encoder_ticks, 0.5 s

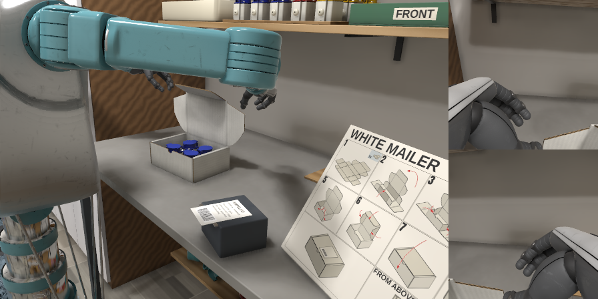R joints 88 59 -94 104 55 -29 93, 588 -191 1036, 18 68 -71, 97 -24 2, 35, tips 15 22 124, 21 72 125, 4 72 126. L joints 104 61 -115 109 36 -24 117, 573 205 1036, 23 -67 -71, -96 -28 -6, 35, tips 14 -22 124, 21 -72 125, 4 -72 125. Torso joints 336. Base. Camera -221 -882 1269, 67 66 -33, 71 -71 2
3054,2718,980,3227,2669,1717,3107,35,15,22,124,21,72,125,4,72,126,3232,2744,736,3291,2462,1776,3380,35,14,-22,124,21,-72,125,4,-72,125,336,0,0,2048

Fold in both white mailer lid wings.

2959,2665,1029,3219,2494,1704,3230,15,15,32,123,21,63,125,4,65,125,3120,2686,809,3261,2352,1744,3460,25,15,-28,124,21,-65,125,4,-67,125,336,0,0,2048
